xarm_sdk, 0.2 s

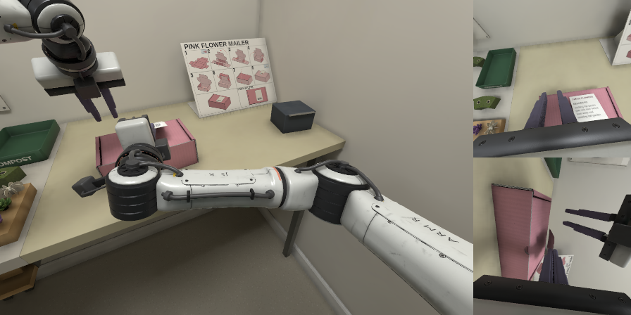R 610 121 127, 98 14 -17, 16 7 99, 0. L 674 233 149, 55 20 -81, 35 -94 0, 27. Base. Head -10 37. Camera 155 -14 363, 79 -14 -60, -17 -98 0
right.set_servo_cartesian([609.8, 121.1, 127.3, 99.6, 2.5, 98.3])
right.set_gripper_position(2)
left.set_servo_cartesian([673.6, 233.1, 149.3, 179.8, -35.7, 20.4])
left.set_gripper_position(177)
base.move(0.0, 0.0, 0.0)
head.move(-10.0, 37.1)

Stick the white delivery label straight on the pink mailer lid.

right.set_servo_cartesian([609.3, 119.8, 111.6, 99.5, 2.4, 98.3])
right.set_gripper_position(0)
left.set_servo_cartesian([688.9, 190.1, 146.5, 180.0, -35.8, 20.4])
base.move(0.2, -0.1, 0.0)
head.move(-9.8, 37.1)
